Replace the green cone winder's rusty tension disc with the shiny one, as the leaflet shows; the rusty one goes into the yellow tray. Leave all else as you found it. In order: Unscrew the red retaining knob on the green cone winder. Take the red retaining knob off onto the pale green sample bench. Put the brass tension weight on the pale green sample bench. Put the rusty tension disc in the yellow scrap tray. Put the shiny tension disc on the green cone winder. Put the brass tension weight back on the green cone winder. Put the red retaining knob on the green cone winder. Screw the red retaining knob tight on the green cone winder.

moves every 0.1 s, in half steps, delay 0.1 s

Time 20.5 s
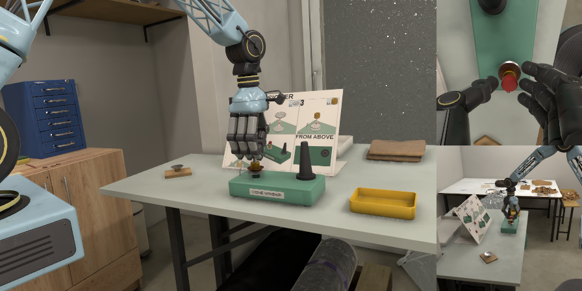C511 R526549464500600500442500418031t500471676i530526678m500526678r470526678e450408413

R500500500500482500500t500505500i500496500m500495500r500495500
R500500500500468500500t500501500i500501500m500499500r500499500
R500500500500442500500t500505499i500498500m500497499r500499500e519496478
R499500502500420500500t500509497i500497499m500495498r500498499
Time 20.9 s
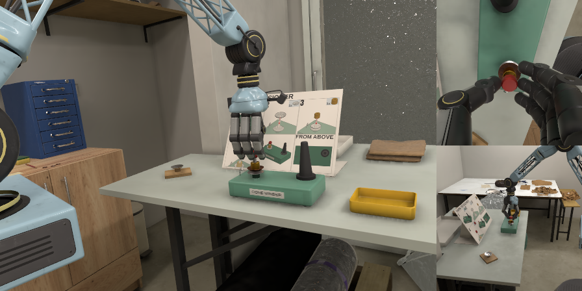C511 R525549464500600500460500408025t500475676i530522678m500524679r470521678e451408411

R500500500500410500500t500511496i500495498m500493497r500496498
R497498501500408500500
R498498499500408500500t500510497i500496499m500491498r500496499
R499498497500408500500t500509497
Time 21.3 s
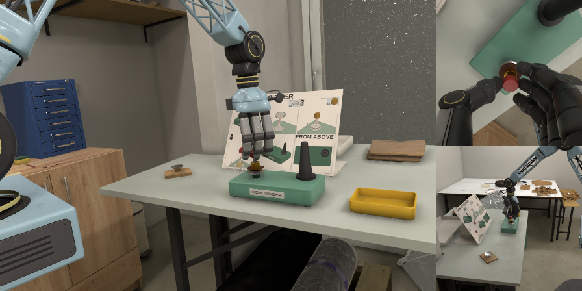C511 R525549465500600500527500404022t500478675i530518676m500524678r470518676e456407406

R499498497500408500500
R499498497500408500500t500509497m500490497
R499498497500408500500r500499500
R499498497500408500500e528500470
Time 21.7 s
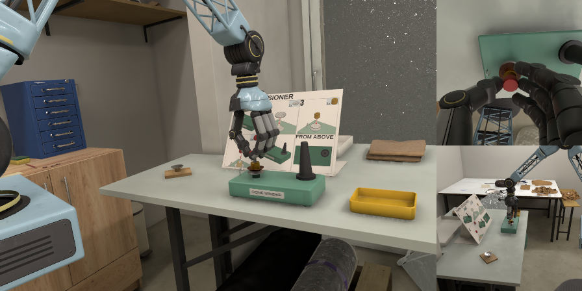C511 R525549465501600500583499444022t500479675i530516676m500524679r470516676e461407401

R499500497500408500500
R501500498499408502500
R501498498499408502500t500508497
R502498496500408500500
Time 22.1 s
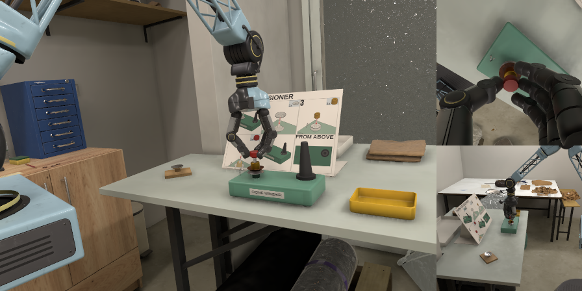C511 R525549464500600499599500511022t500479675i530516676m500524679r470515676e466407396

R502498496502408501500r500501500
R501500498499408502500
R501500498500408500500
R501500498500408500500e530508471
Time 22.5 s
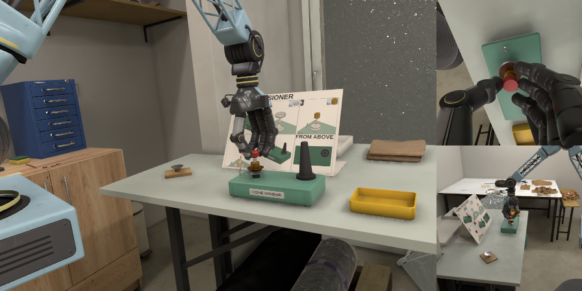C511 R525549464500600500569500573022t500479675i530516676m500524679r470516676e471408390

R503498499500408500500
R503500499499408502500
R502500501500408500500
R502500501498408499500
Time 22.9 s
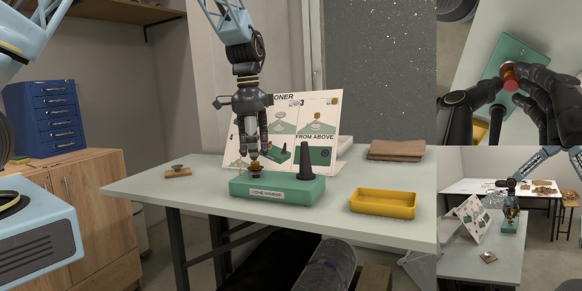C511 R525549464500600500497500600022t500479675i530516676m500524678r470516676e479411383

R500498500498408499500e534516471
R502500501500406500500
R502500501500404500500
R499500502500404500500
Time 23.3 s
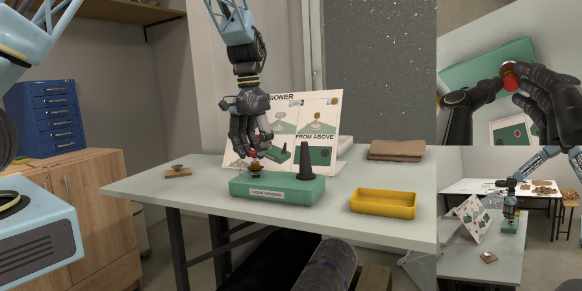C511 R526548464500600500432500573022t500479675i530516676m500524679r470516676e486414376

R499500502500414500500
R499500502500430500500
R499500502498456499500
hold
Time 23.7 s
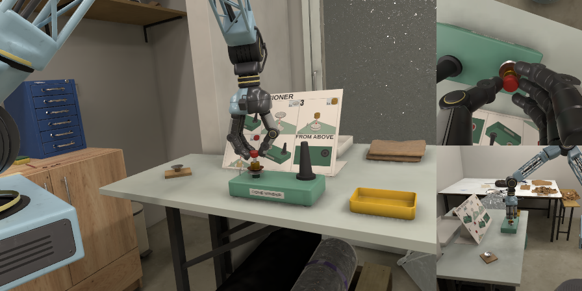C511 R526548464500600500405500531022t500479675i530516676m500524678r470516676e491417372

hold
Rt500507498r500499500
R498500499500504500500t500503499m500496499
R498500499500508500500t500499500m500501500r500501500
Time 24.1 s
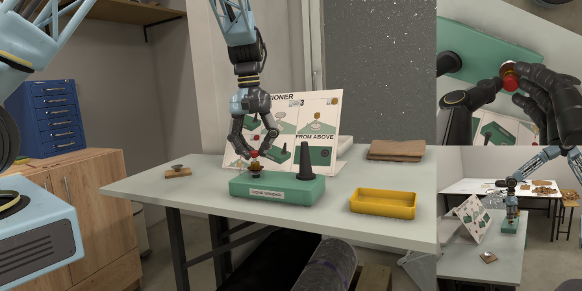C511 R526548464500600500404500528022t500478675i530516676m500524678r470516676e491418372

R498500499500512500500i500501500
R498500499500520500500i500502500m500501500r500502500
R498500499500532500500t500499500m500501500r500502500
R499500502500556500500t500498500i500503500m500502500r500503500
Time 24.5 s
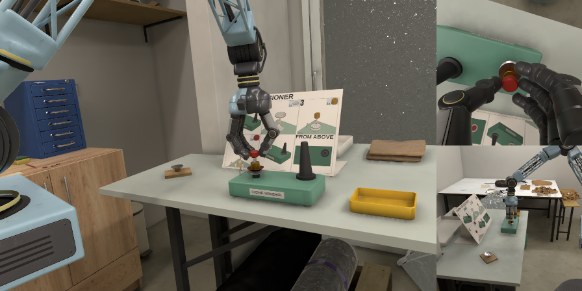C511 R526548464500600500408500540026t500476676i530517676m500525679r470517676e490417373

R497500501500580500500t500494500i500508501m500506500r500508501
R497498501500592500500t500493500i500509502m500504500r500509502e471484523
R498498499502594501500t500494500i500508502m500502500
R501500498502594501500t500497500m500499500r500504501
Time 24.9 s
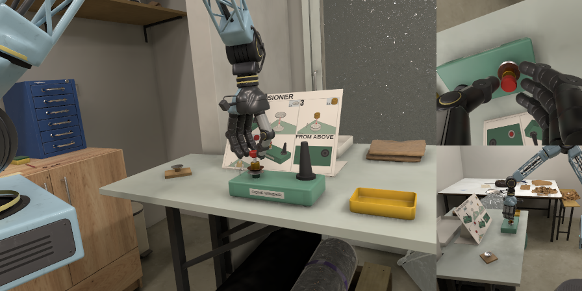C511 R525549464500600500456500590037t500470676i530526678m500530679r470526678e483413379

R500498500500594500500r500502500
R499498502500592500500i500502500r500502500
R500498500500592500500
R501500498500592500500
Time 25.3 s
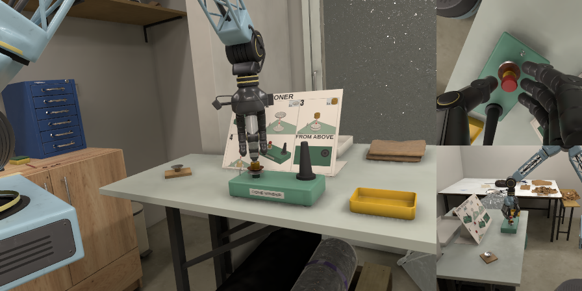C511 R525548464500600500525500597036t500469676i530528678m500529679r470528678e476410385

R500500500500592500500
R500500500500592500500
R500498500500592500500
R499498502500592500500e479494518
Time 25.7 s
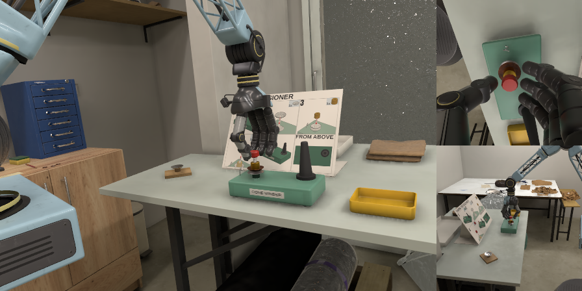C511 R525548464500600500582500558036t500469676i530529678m500529679r470528678e470408391

R500500500500592500500
R501500498500592500500
R497500501500590500500
R499500502501590498500
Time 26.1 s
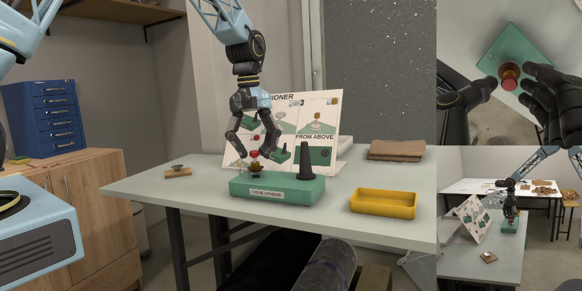C511 R525548464500600500600500491036t500469676i530529678m500529679r470528678e466407396

R500500500501592498500
R500498500500592500500
R500498500500592500500
R500500500500592500500
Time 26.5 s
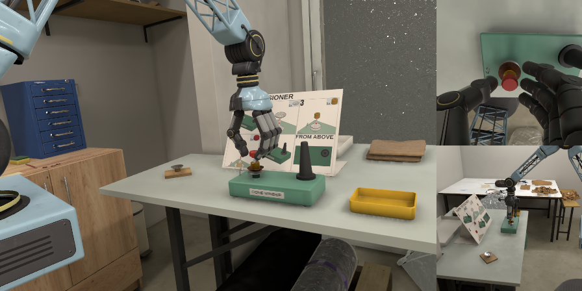C511 R525548464500600500570500429036t500469676i530529678m500529679r470528678e460407402

R500500500500592500500
R500500500500592500500e482502520
R500500500500592500500
R501500498500592500500
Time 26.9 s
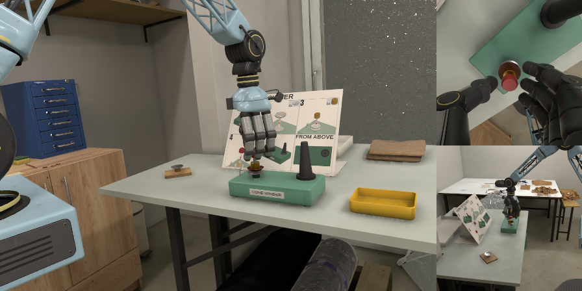C511 R525548464500600500507500400036t500469676i530529678m500529679r470528678e456407406

R500500500500590500500
R500500500500582500500
R500500500500572500500
R500500500500546500500
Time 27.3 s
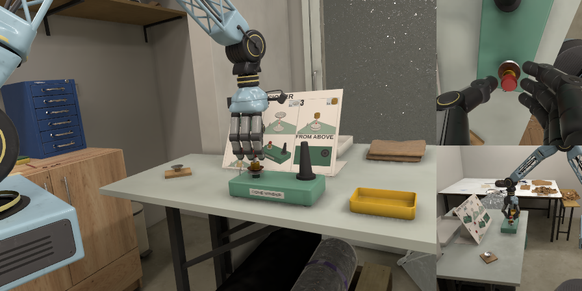C511 R525548464500600500453500412036t500469676i530529678m500529679r470528678e452408410

hold
R501500498500502500500
hold
Rm500498499r500499500
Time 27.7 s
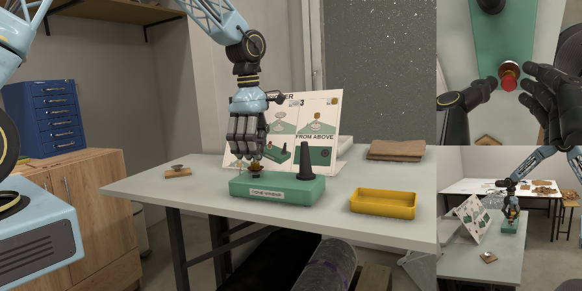C511 R525548464500600500441500419036t500469676i530529678m500528678r470528678e450408412

Rt500504500i500496500m500495499r500496500
R500500500500498500500t500507500i500493500m500494500r500495500
R500500500500494500500i500495500r500495500
R500500500500490500500i500495500m500495500r500495500
R500500500500484500500t500499500i500495500m500495500r500495500
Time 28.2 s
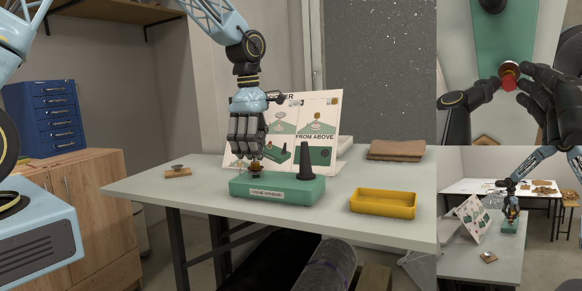C511 R525548464500600500443500418026t500474676i530523678m500524678r470523678e451408412

R500500500500474500500t500503499i500499500m500498499r500499500
R502500501500450500500t500507498i500499499m500496499r500499499
R502500501498426499500t500512496i500497498m500494497r500497498
R502498501500412500500e524494472
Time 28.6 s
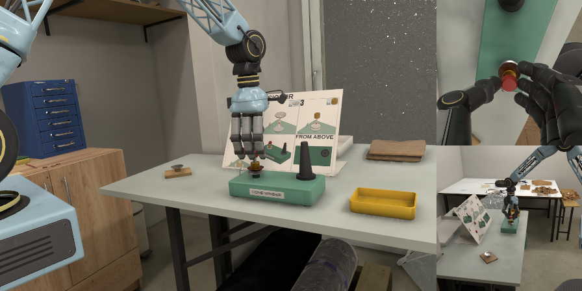C511 R526549464500600500470500405023t500476675i530520677m500523678r470520677e452408410

R500498500500408500500t500510497i500496499m500492497r500497499
R498498499500408500500i500498500m500491498
R498498499500410500500
R499498497500410500500i500499500m500490497r500499500
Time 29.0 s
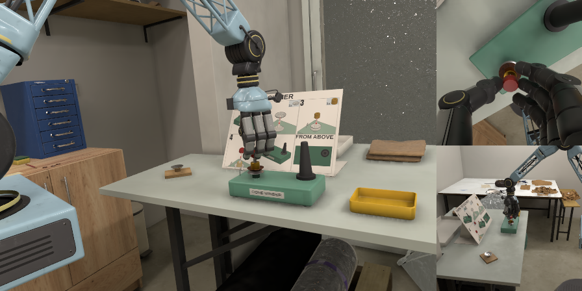C511 R525548465500600499538499408022t500478675i530517676m500524678r470517676e457407405

R499498497500408500500m500489497r500499500
R499500497500408500500
R499500497500410500500t500509497i500499500r500499500e526500469
R499498497502410501500m500489497
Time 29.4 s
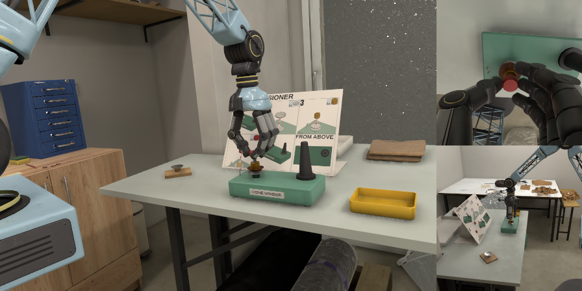C511 R525548465500600499589499453022t500478675i530516676m500524679r470516676e461407401

R502498496502408501500
R501500498500408500500
R501500498500410500500
R501500498500410500500
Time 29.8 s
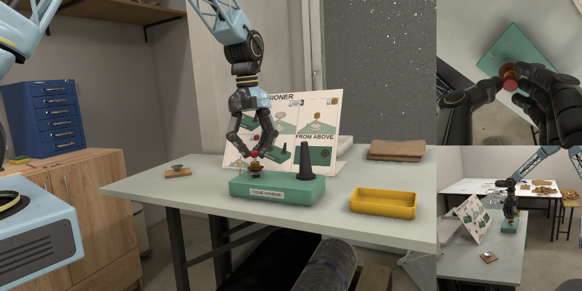C511 R525548464500600500596500529022t500478675i530515676m500524679r470516676e468407393

R501500498500408500500t500508497
R501500498497408501500t500508498
R501500498497408501500
R501500498500408500500t500507498e532510470
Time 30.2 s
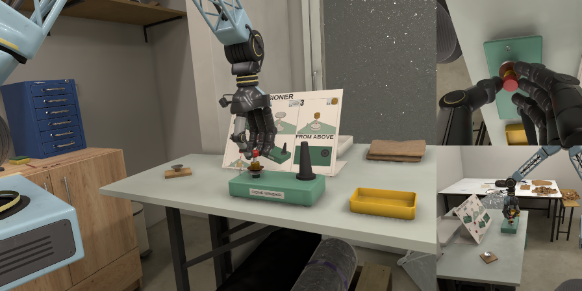C511 R525548464500600500561500579022t500478675i530515676m500524679r470516676e472408389

R501500498500408500500
R503500499500406500500t500506498i500501501m500490498r500501501
R502500501499404502500m500491497
R502500501499404502500t500505498m500490497
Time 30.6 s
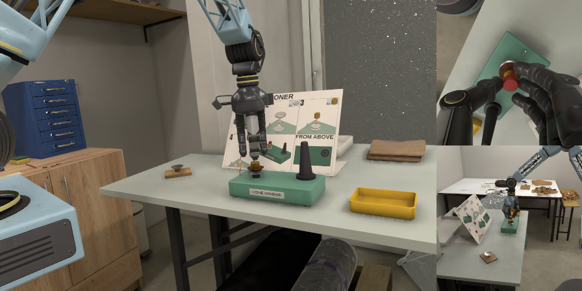C511 R525548464500600500494500600022t500478676i530516677m500524679r470516677e478410383

R502502501500404500500i500501500m500491497
R500500500500404500500t500504499
R500500500500406500500m500491497r500501500e538522468
R502502501500406500500t500505498
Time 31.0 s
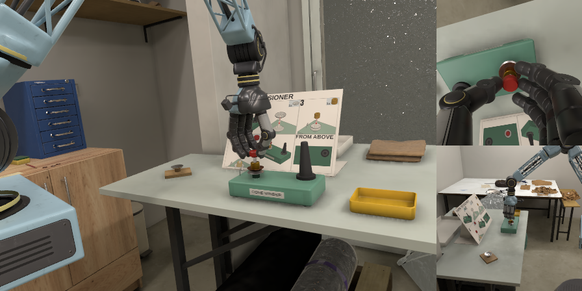C511 R526548464500600500429500570023t500478676i530517677m500524679r470517677e485414377

R500500500500412500500t500506498m500490497r500499500
R499500502498424499500
R499500502500448500500t500507498i500499500
R500500500500476500500
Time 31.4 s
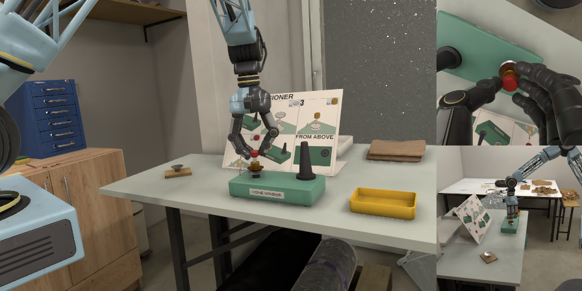C511 R526548464500600500401500516022t500478676i530517677m500523679r470516677e492418372

hold
Rt500506498m500491498
Rr500501500
R500500500500502500500t500503499m500496499
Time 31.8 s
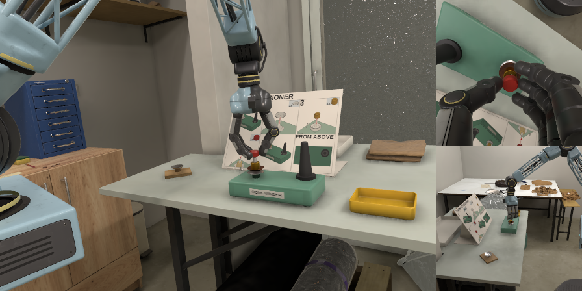C511 R526548464500600500401500511022t500478676i530516677m500524679r470516677e493419371

Rt500500501m500499500r500499500
R498502499500506500500t500499500i500501500m500500499r500501500
R498502499500508500500m500501500
R500500500500514500500t500499499i500502500r500502500
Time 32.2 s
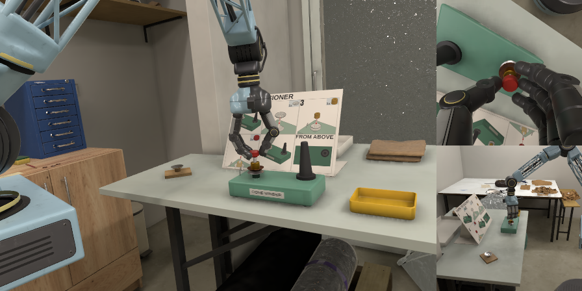C511 R526548464500600500401500514025t500476676i530517677m500525679r470517677e493419371

R500500500500524500500t500499499i500502500m500502500r500502500
R498500499500544500500t500495499i500506500m500505499r500505500
R498500499500572500500t500492500i500510501m500506499r500509501
R497498501500590500500m500504500r500509501e470480525
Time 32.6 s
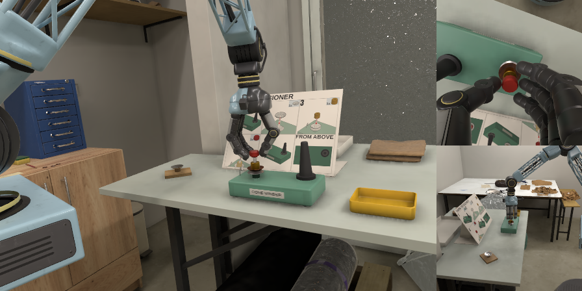C511 R526548464500600500408500539031t500474675i530520677m500528678r470520677e491417373

R497498501500596500500t500497501i500506501m500501500
R501498498500596500500t500499500m500498500
R500498500500596500500m500498500
R500500500500594500500r500501500
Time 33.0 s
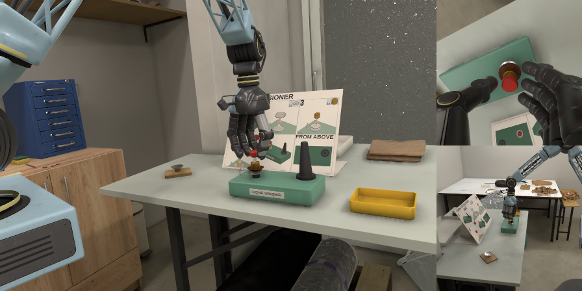C511 R525548464500600500458500591037t500469676i530528678m500530678r470528678e484413379

R500500500500594500500
R500500500501596498500
R500498500501596498500e472490521
R498498499500594500500
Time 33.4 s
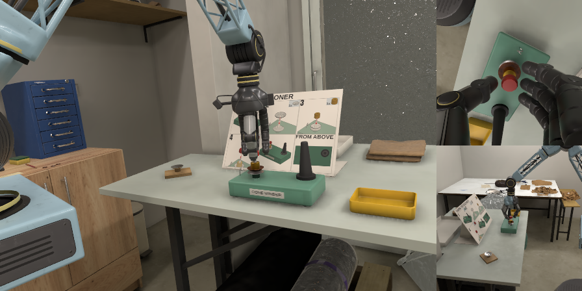C511 R525548464500600500529500596036t500469676i530528678m500529678r470528678e476410385

R500500500502592501500
R499500502502592501500
R500500500500590500500
R500500500500590500500
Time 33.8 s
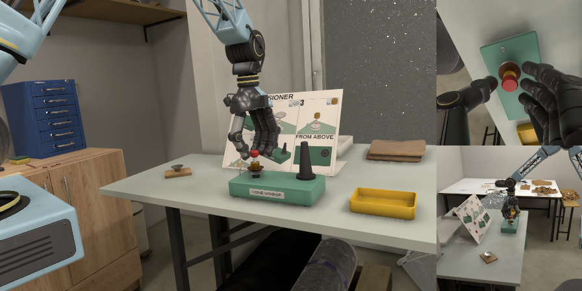C511 R525548464500600500584500554036t500469676i530528678m500529678r470528678e471408390

R500498500500590500500
R500498500500590500500
R500500500500592500500
R500500500500592500500e480498521
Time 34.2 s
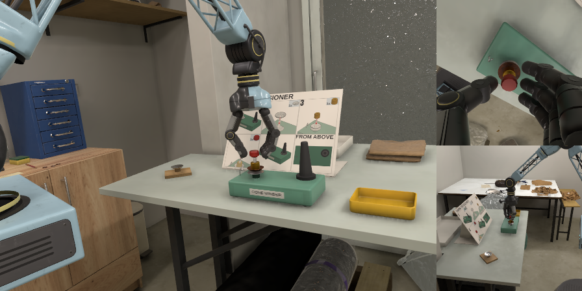C511 R525548464500600500599500488036t500469676i530528678m500529678r470528678e466407396

R500500500500590500500
R500500500500590500500
R499500502500590500500
R500498500500590500500
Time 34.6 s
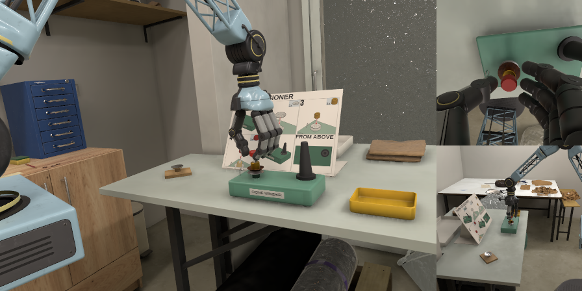C511 R525548464500600500568500427036t500469676i530528678m500529678r470528678e461407401

R501500498500590500500
R500500500500590500500
R500500500500592500500e481502522
R500500500500584500500
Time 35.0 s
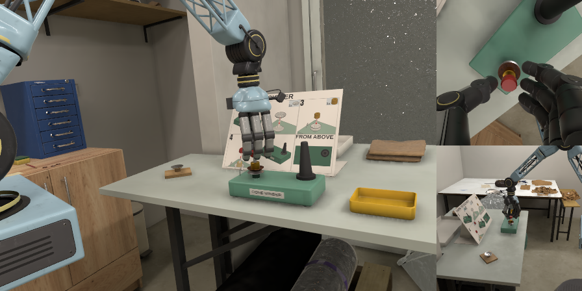C511 R525548464500600500497500400036t500469676i530528678m500529678r470528678e455407407

R501500498500572500500
R500500500498548499500
R500500500498520499500
hold
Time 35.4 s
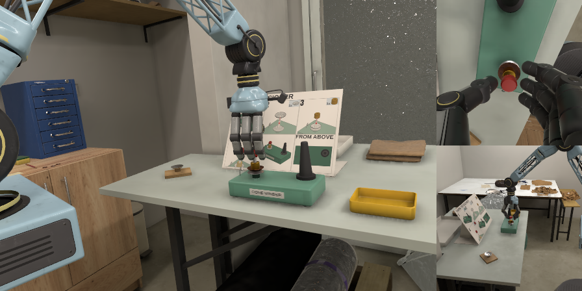C511 R526548464500600500461500408036t500469676i530528678m500529678r470528678e452408410

hold
Rm500499500
R499500502500498500500t500503500i500496500m500496500r500496500
R500500500500496500500t500507500i500495500m500495500r500495500
R500498500500494500500t500510500i500495500m500495500
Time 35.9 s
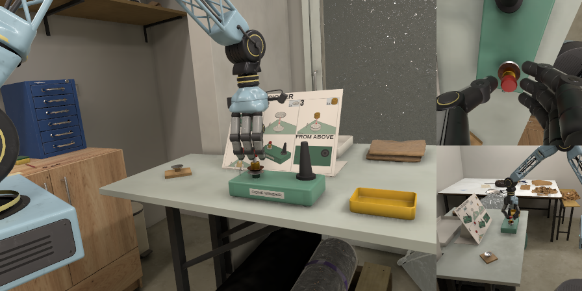C511 R526548464500600500461500408035t500469676i530527678m500527678r470528678e452408410

R500498500500490500500t500504500i500495500m500495500r500495500
R500500500500480500500t500499500i500495500m500495500r500495500
R500500500500468500500t500501500i500499500m500499500r500501500
R500500500500444500500t500506498i500499499m500497498r500500499
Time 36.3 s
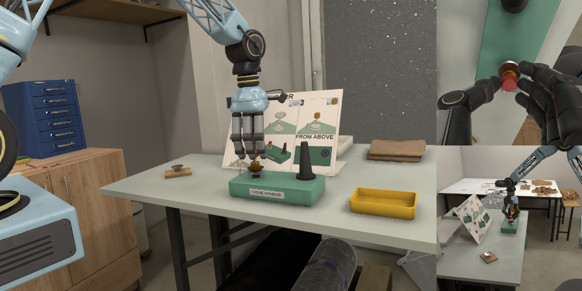C511 R526548464500600500469500405025t500474676i530521678m500523679r470521678e453408410

R499500502500420500500t500511497i500498499m500496498r500498499
R499500502500408500500t500512496i500496499m500494498r500495499
R498498499500408500500i500497499m500493498r500496499
R498498499500408500500t500510497i500497499m500491498r500497499e526498469
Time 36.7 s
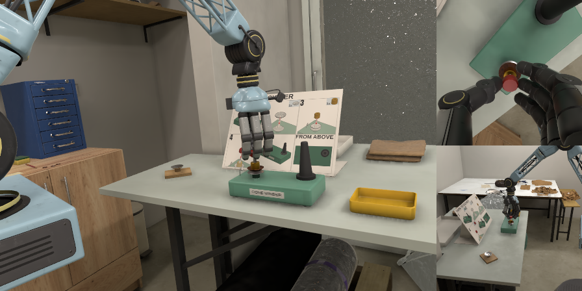C511 R525548465500600500523500403022t500478675i530519677m500524678r470520677e456407406

R499498497500408500500
R499498497500408500500m500490497
R499500497500408500500i500498500r500499500
R501500498500408500500i500499500
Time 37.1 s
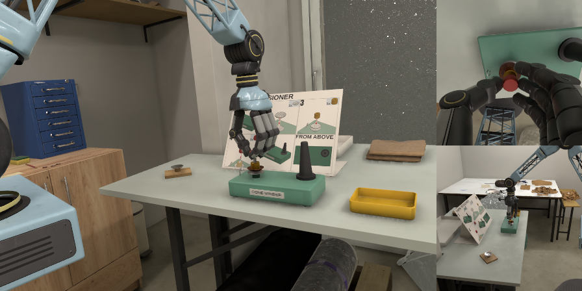C511 R525548465500600500581499441022t500479675i530516676m500524679r470517676e461407400

R501500498500408500500t500508497
R501500498500408500500
R501500498499408502500
R501500498499408502500t500507497
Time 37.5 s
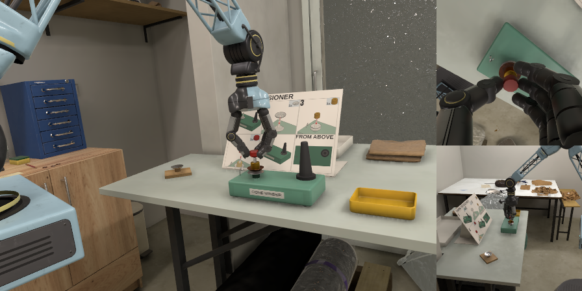C511 R525548464501600500599499516022t500479675i530515676m500524679r470516676e467407394

R501500498500408500500t500507498i500501500r500501500e530504471
R501498498500408500500
R503500499500408500500
R502500501500408500500
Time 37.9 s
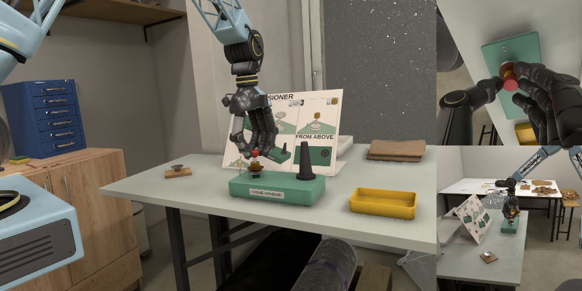C511 R525548464500600500565500576022t500478676i530516676m500524678r470517676e473408388

R500500500500408500500
R502500501499408502500
R502500501499408502500e534514471
R502500501500408500500
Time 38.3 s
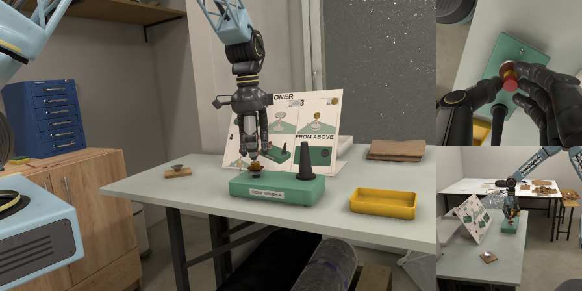C511 R525548464500600500509500600022t500478676i530516676m500524678r470517676e477410384

R500498500500408500500
R499498502500408500500
R501498503500408500500e534518471
R499496502500408500500
